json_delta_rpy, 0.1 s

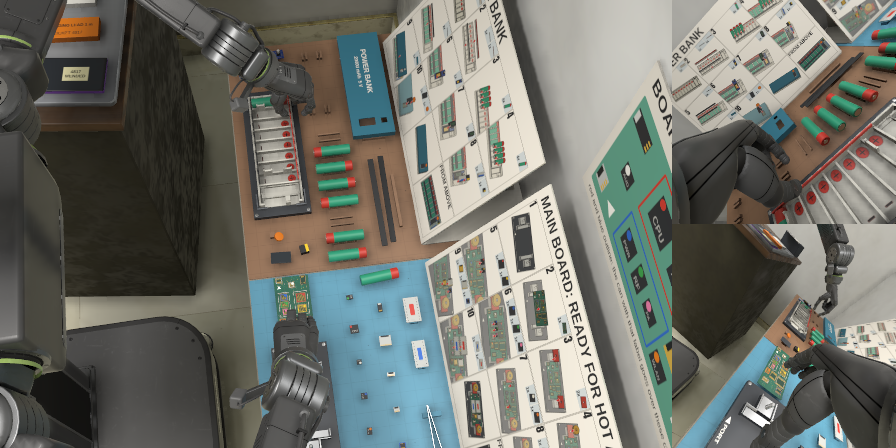R 409 -100 935, 0 0 -100, 9 100 0, 81, tips 13 -10 103, 18 89 104, 3 90 105, -11 90 102, -24 88 86. L 477 332 917, -2 -1 -100, -100 7 2, 12, tips 13 -22 104, 13 -57 105, 5 -37 62, -8 -34 55, -18 -33 49. Base. Camera 417 -417 2140, 7 39 -92, 99 -16 1

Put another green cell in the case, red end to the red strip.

{"left": {"position": {"x": 3.6, "y": -4.6, "z": 0.1}, "rotation": {"roll": 0.0, "pitch": 0.0, "yaw": 7.7}, "little": {"little_x": 0.1, "little_y": 1.0, "little_z": 1.0}}}
